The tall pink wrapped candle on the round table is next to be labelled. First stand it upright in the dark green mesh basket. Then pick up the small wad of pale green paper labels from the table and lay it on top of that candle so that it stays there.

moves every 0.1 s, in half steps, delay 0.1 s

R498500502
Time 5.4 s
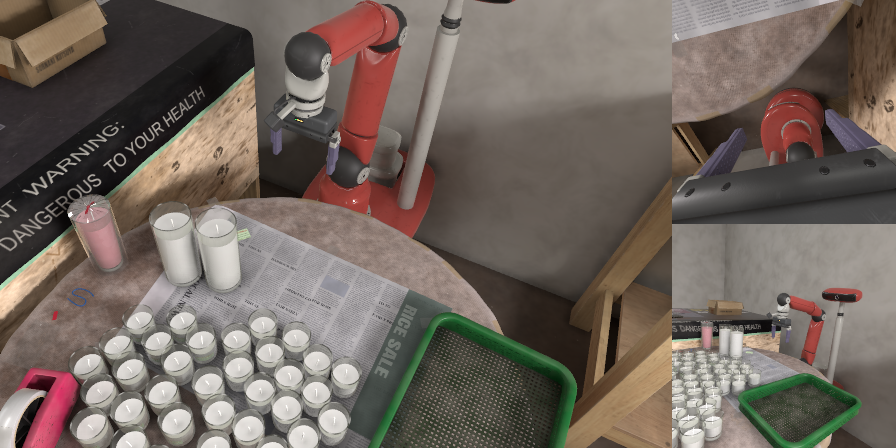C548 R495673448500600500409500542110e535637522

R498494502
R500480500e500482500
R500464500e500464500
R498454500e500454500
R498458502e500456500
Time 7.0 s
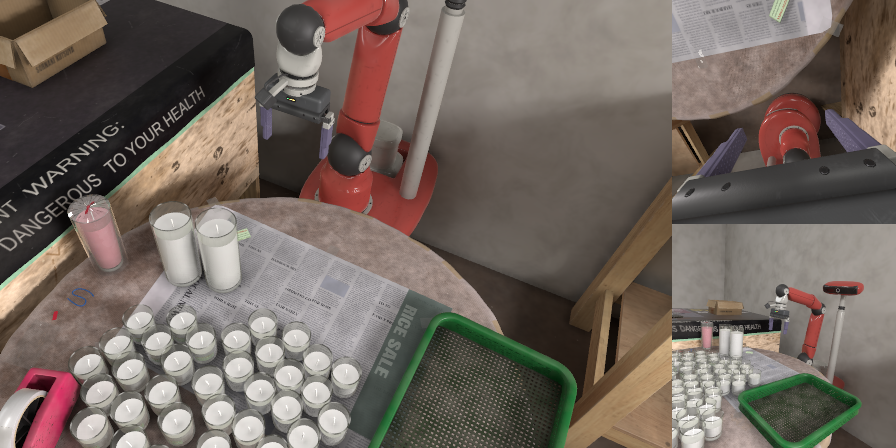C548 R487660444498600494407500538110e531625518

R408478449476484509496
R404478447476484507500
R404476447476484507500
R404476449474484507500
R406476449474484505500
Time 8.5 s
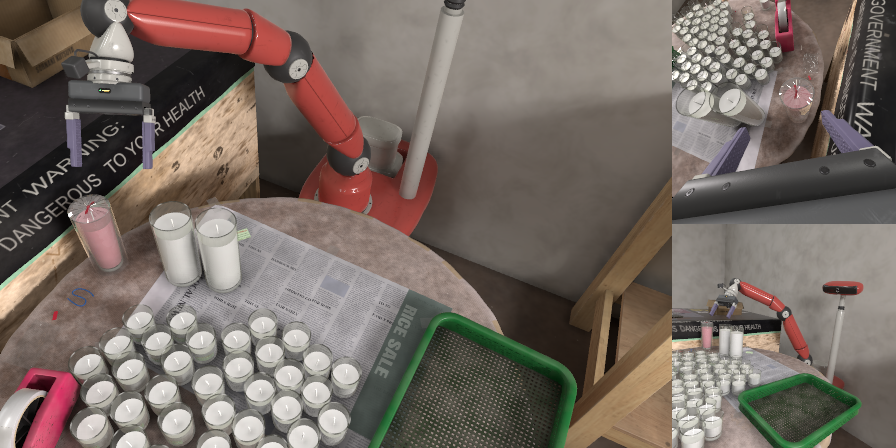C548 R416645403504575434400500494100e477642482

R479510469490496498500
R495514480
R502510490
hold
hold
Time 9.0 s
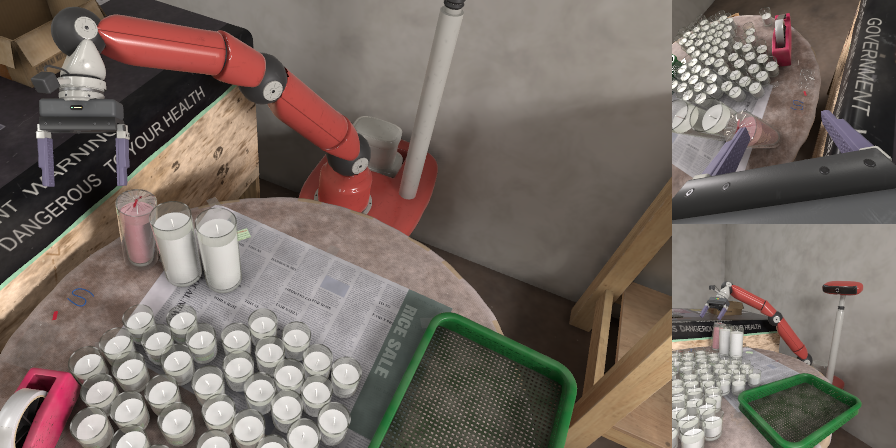C548 R411648397507571430400501491100e472646480

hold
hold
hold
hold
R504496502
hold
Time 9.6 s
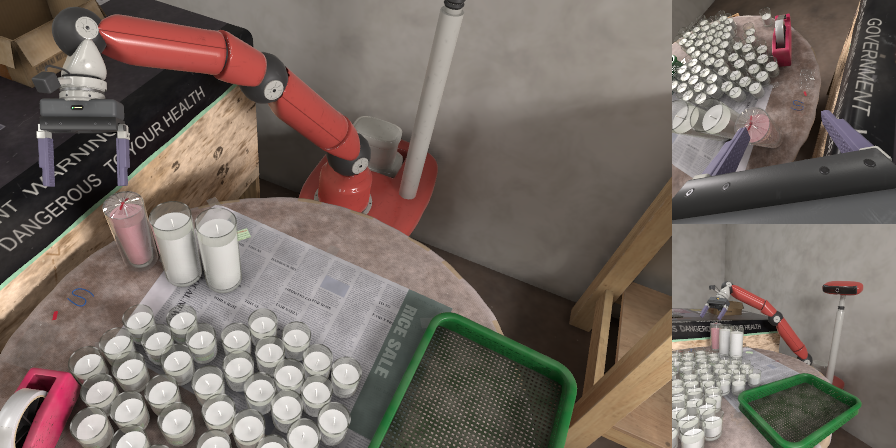C548 R411647397507571430400501491100e473646480

hold
hold
R506496504498494500500
R512492508496488500500
R516490511494484500500
R522490513494478500500
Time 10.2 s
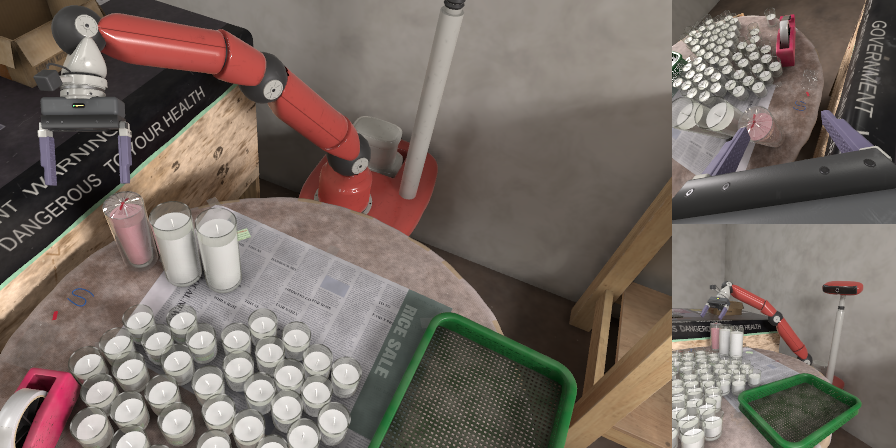C548 R413646398510570429401501486100e472646481

R526496515492472498500
R530504513492470498495
R534522507492470498500
R538536497494472498500
R531548481496482500500
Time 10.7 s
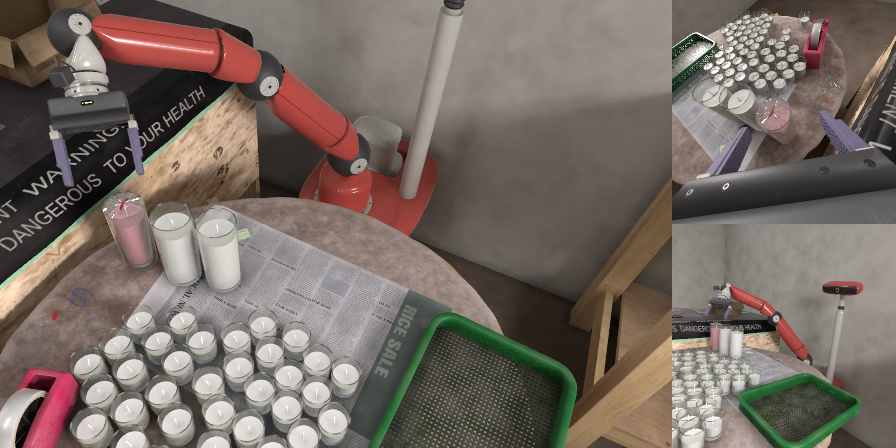C548 R420649400529565430408500462095e471645483

R525552467498494500494
R521544465
R517534473
R511526480
R508520486
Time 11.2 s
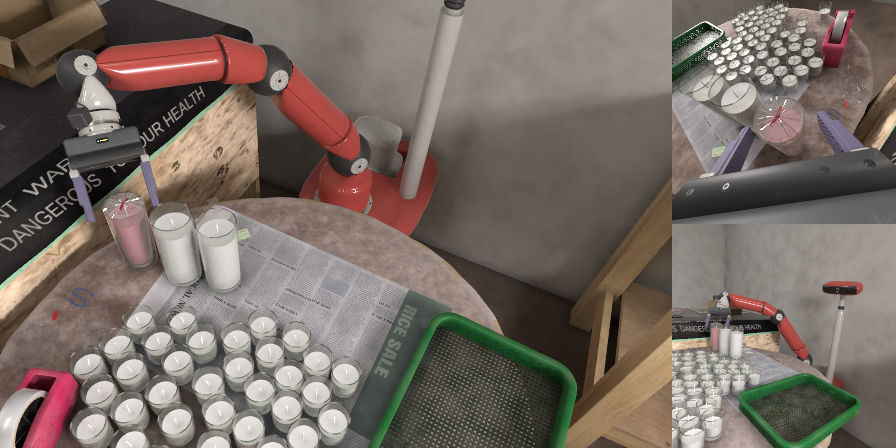C548 R425661392533564431410500457089e475643483

R506510492
hold
hold
hold
hold
R500498502500500500460
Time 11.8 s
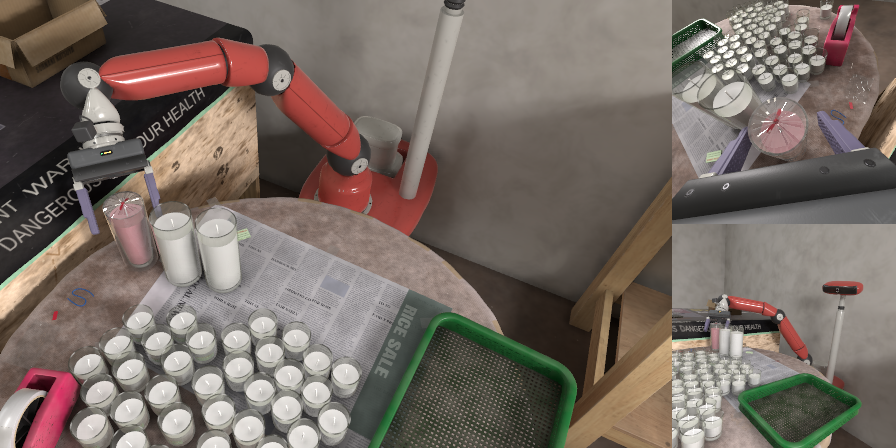C548 R426663391533564431410500457089e475643482

R502498502500500500460
R502498502500500500460
R502498502500500500460
R500498500500500500490
R500498500500500500490
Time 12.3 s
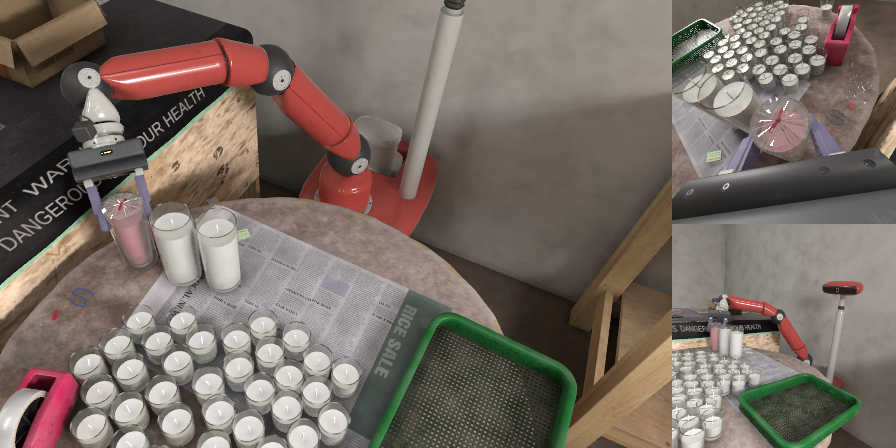C548 R426663391533564431410500457059e475643482

R502498502500500500490
R502498502
hold
hold
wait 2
R502482502
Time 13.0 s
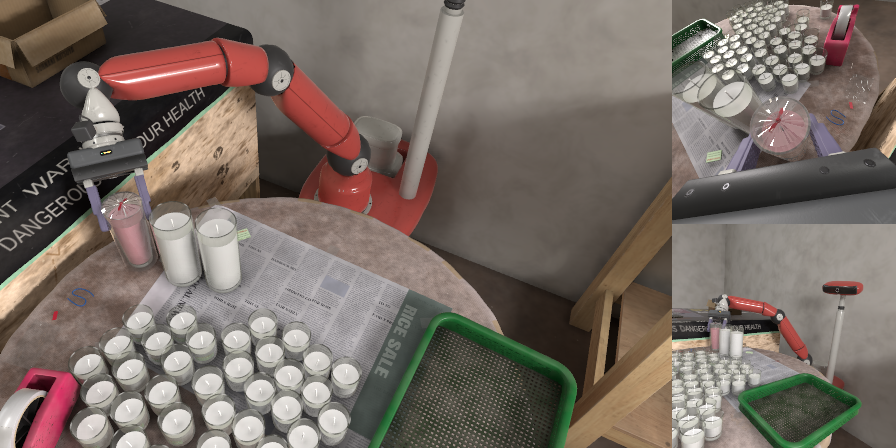C548 R426663391533564431410500457059e475643482

R500464500
R492442492494504502500
R485430481488508502500
R489420458482512503500
R502420434478516503500
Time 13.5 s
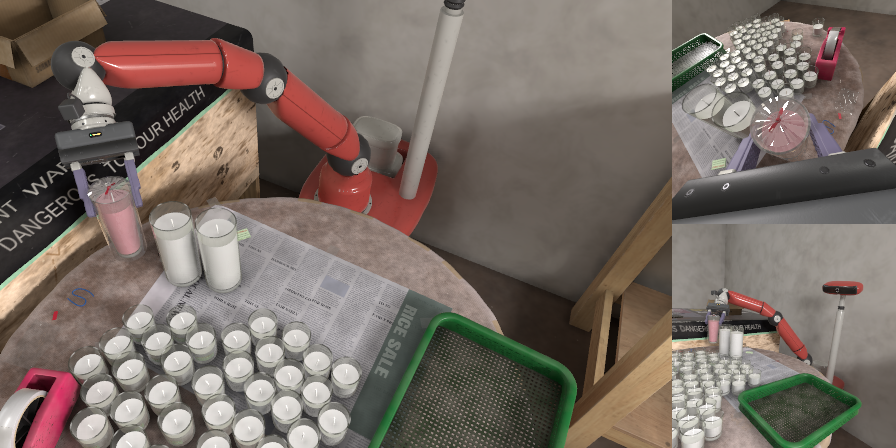C548 R423649386528560425408496462059e471648478

R531432419478516503500
R557446418484512501500
R582462429490508502500
R596474441494506500500
R607482460
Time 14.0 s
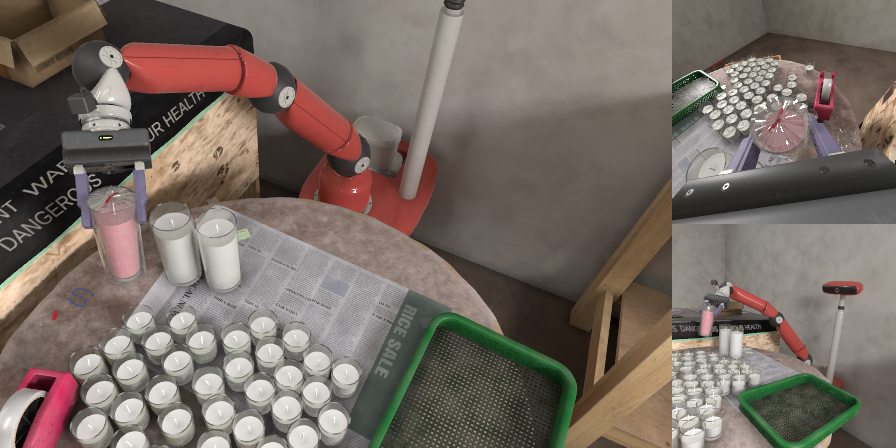C548 R438637366520551416404491472059e481644473

R611488470500502498500
R613494480504502498500
R615496484506502498500
R614498488504502498500
R614500490504500498500
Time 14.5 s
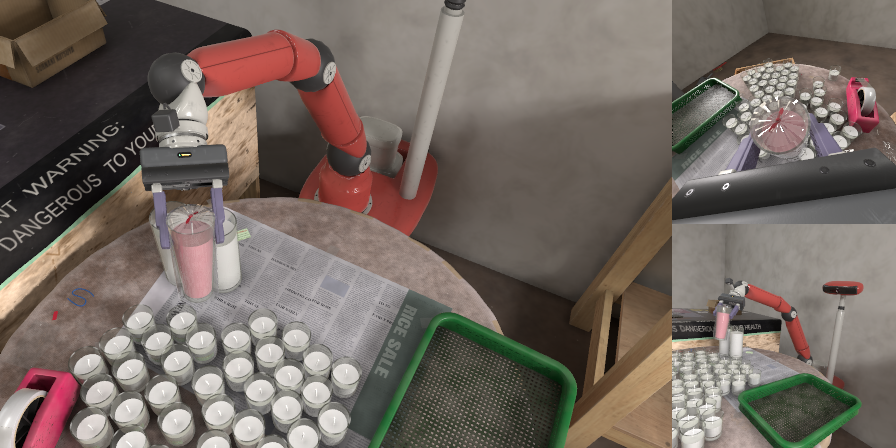C548 R467636359519553417404493474059e499634479

R614500492506500498500
R614500490506500498500
R614502490506500498500
R614502490506502498500
R612502488504502498500
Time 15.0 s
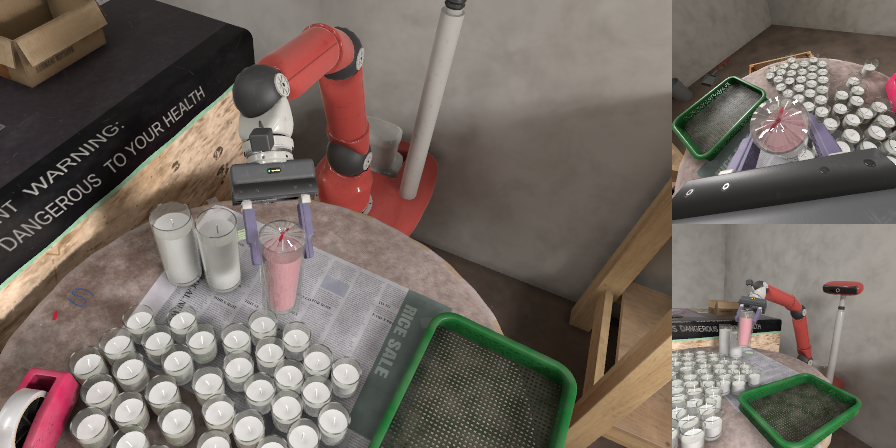C548 R498637355519557420403496474059e511630482

R612502488504500498500
R612502488506500498500
R613502486
R613504486504502498500
R613504486504502498500
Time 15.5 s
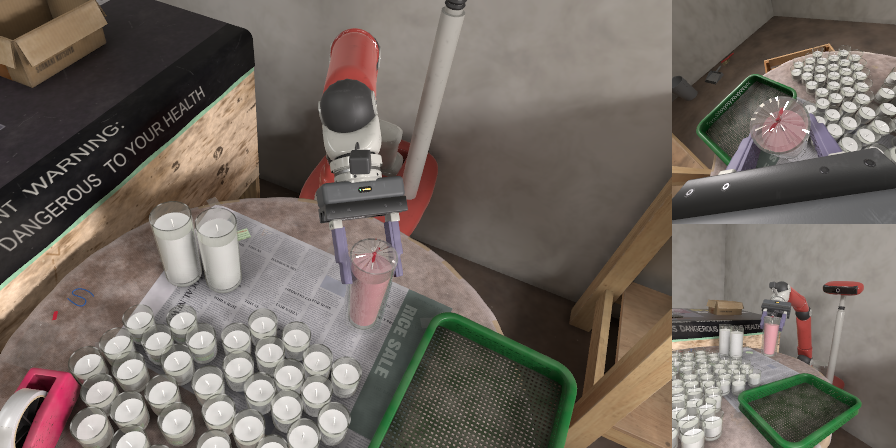C548 R527639350518560423403498475059e519631479

R613506484504500498500
R609508484504500498500
R601510485
R590512487502502500500
R572518490502502500500
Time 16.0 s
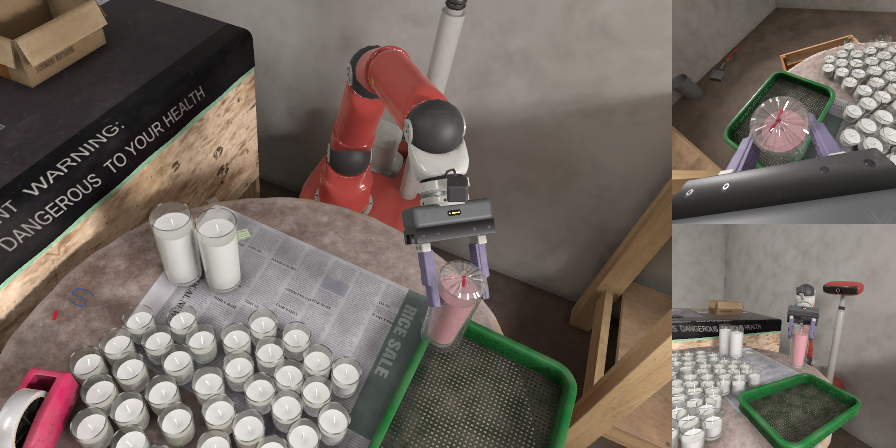C548 R555642345518563425403500477059e528634470

R556522494
R528524499
R510522502500500498500
R500512504
hold
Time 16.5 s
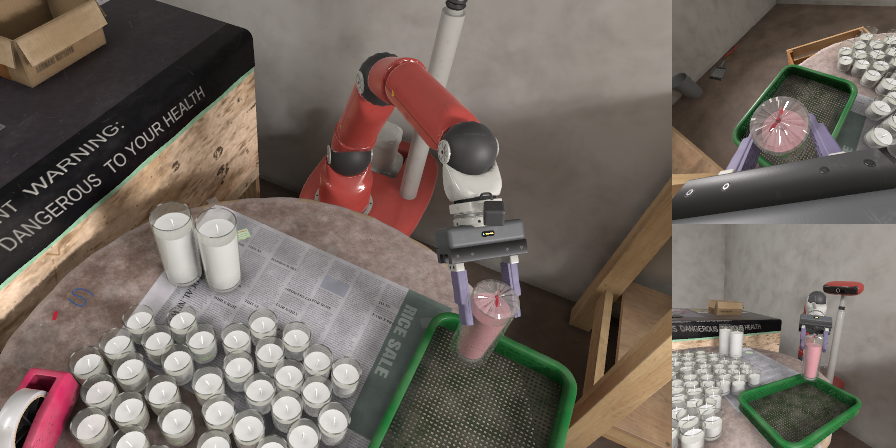C548 R563648344518564425403500477059e531635469

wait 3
R498496504
R496496504
R496494504500500500500
hold
R500496502
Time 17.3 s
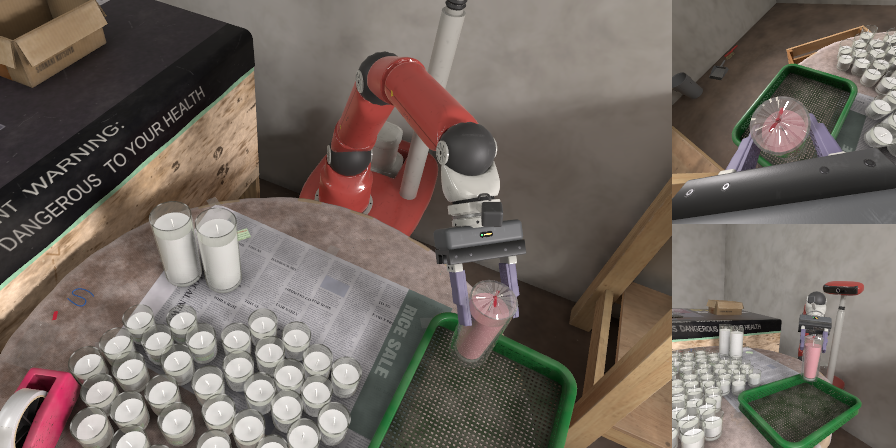C548 R562648344518564425403500477059e531635469

hold
R498504502
R498518504
R498534504
R500544504
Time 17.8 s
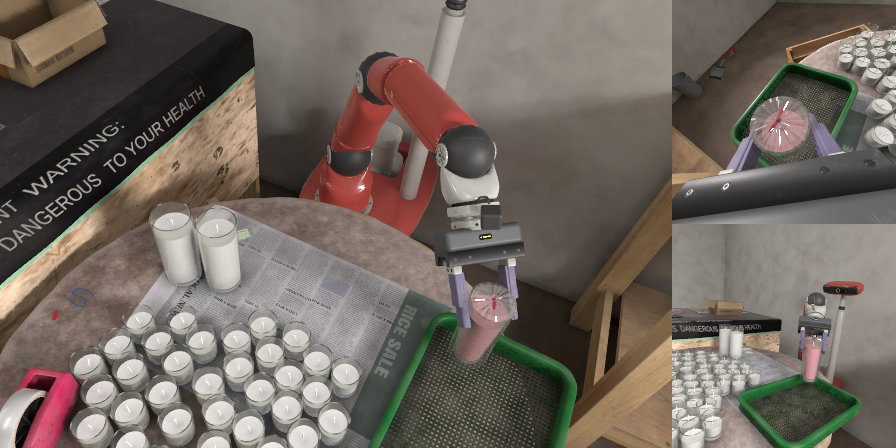C548 R562651344518564425403500477059e530634471

R500544502
R498536502
R498522504
R498512504
R500506504
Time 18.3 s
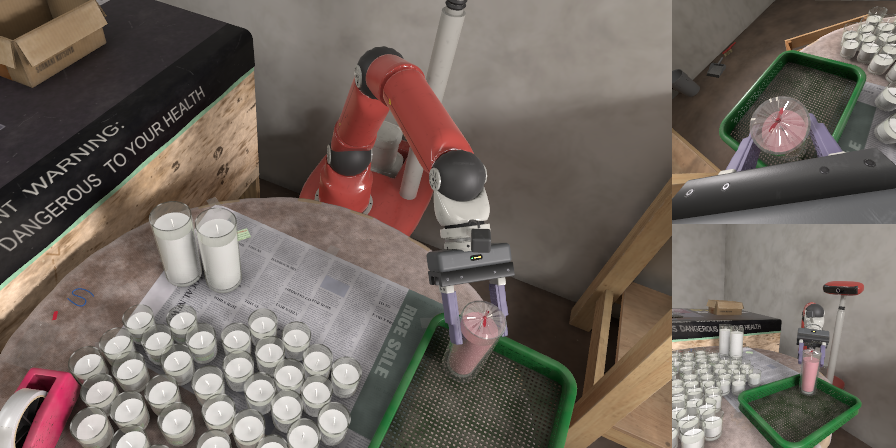C548 R562661344518564425403500477059e530634472

hold
hold
hold
R498500502500500500525
hold
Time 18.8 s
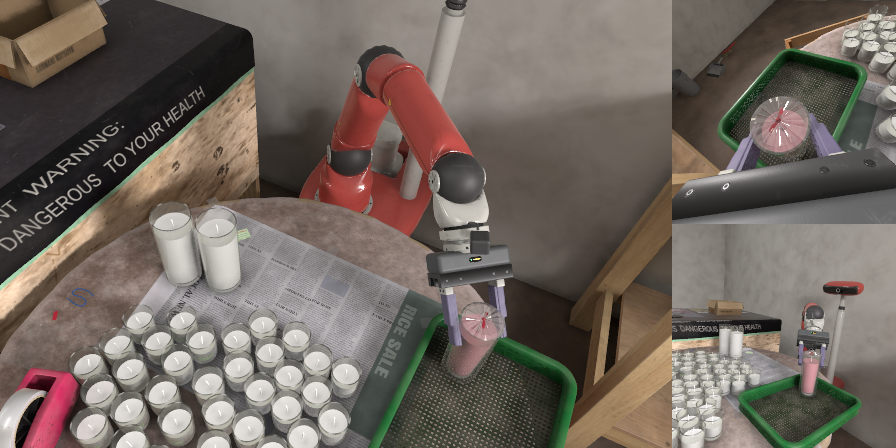C548 R562662344518564425403500477060e530634472

hold
hold
hold
hold
R498486510
R495474522
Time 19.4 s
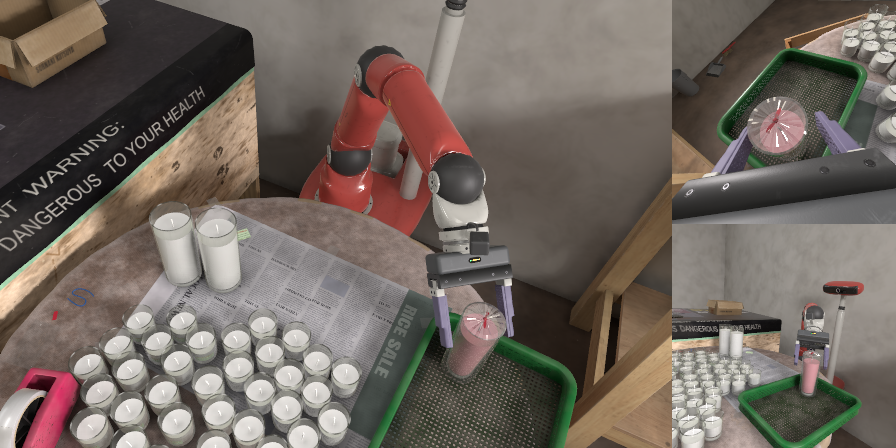C548 R562661344518564425403500477084e530633473

R491460534500500500500
R487452542
R476444555500504500500
R462446567502510500500
R438468570504522500500
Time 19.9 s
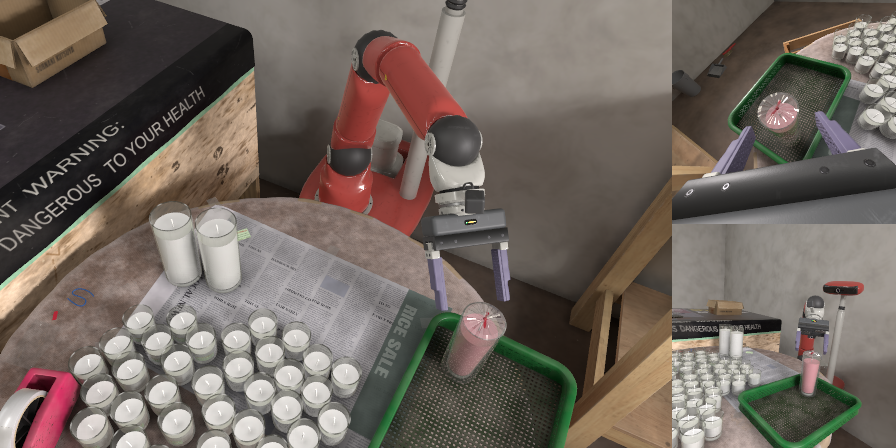C548 R557649357515564425402500480084e528629484

R416496567504534500489
R404516563504538500500
R402522559506538500483
R402526557506540500500
R402526557506540500493
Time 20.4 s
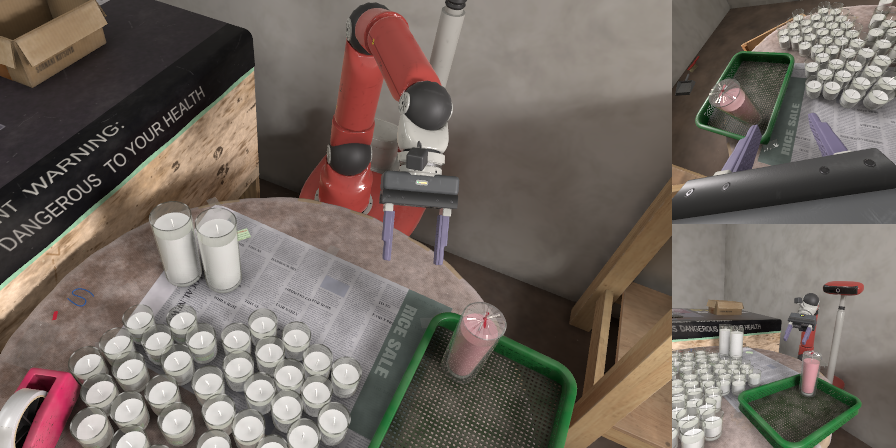C548 R534653373491567427401501513066e525625501

R402526557504540500500
R404526555504538500493
R404528555506538500500
R404528557506540498493
R404530557504540498500
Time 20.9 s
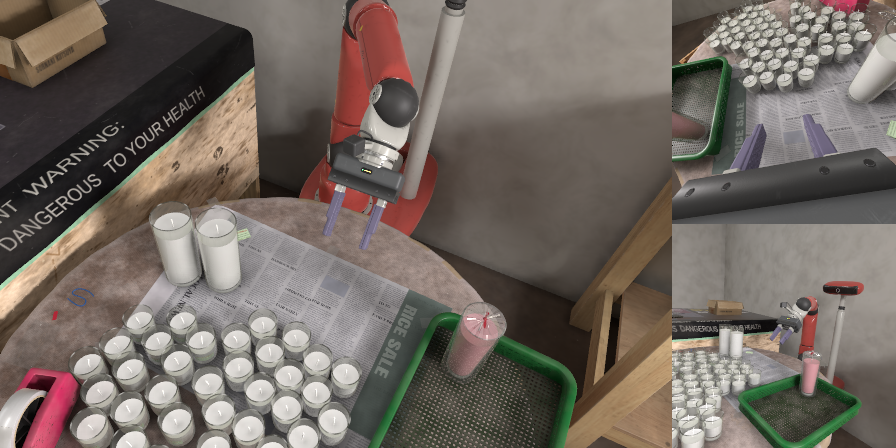C548 R509660387467570437411500546045e523625511

R404528557504540498494
R406530557504538498500
R406530557504538496500
R404532557504540496500
R404536555504538498500
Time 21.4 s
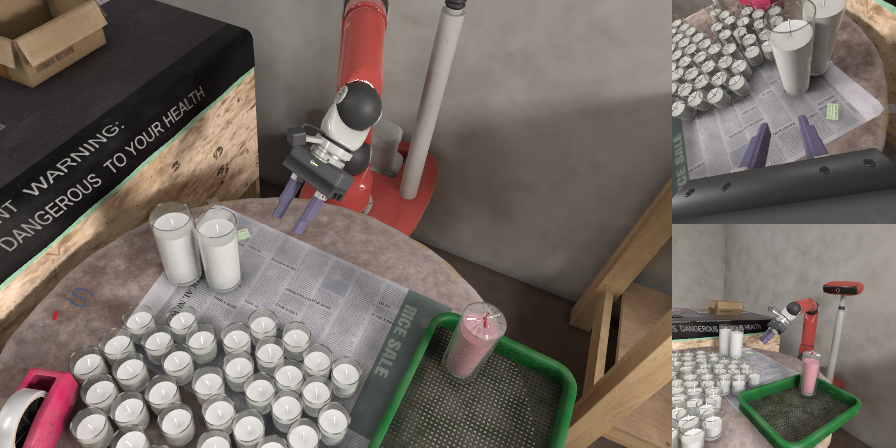C548 R484668402450573454433501574039e523625516

R412542549504534498500
R423542541502530498500
R443546524502520498500
R464544509502510498500
R480536499
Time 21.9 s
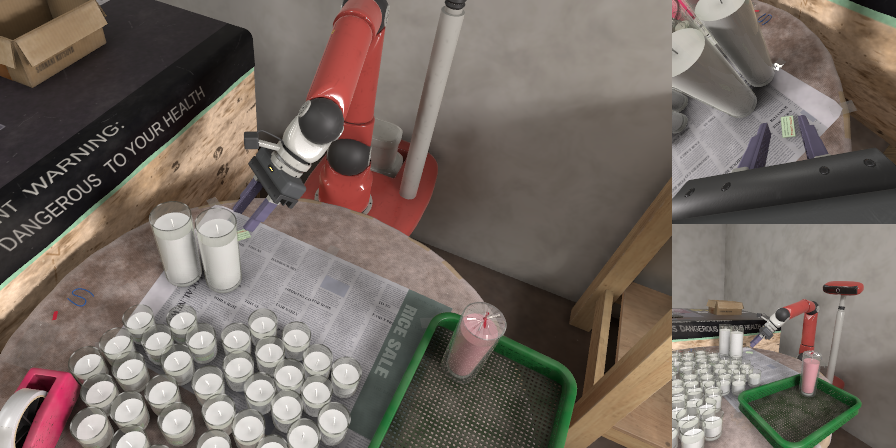C548 R467680410443575468451500587039e522625513

R488526498
R494514500
hold
R500498502498500500500
hold
